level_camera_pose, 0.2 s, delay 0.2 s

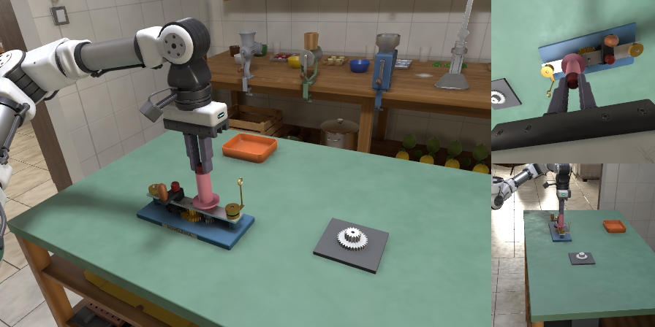R -102 316 590, 0 100 0, -86 0 50, 17. Base. Camera 458, -3 47 88, 100 6 0
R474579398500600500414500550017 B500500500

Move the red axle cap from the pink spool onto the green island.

R474574398500600500414500550000
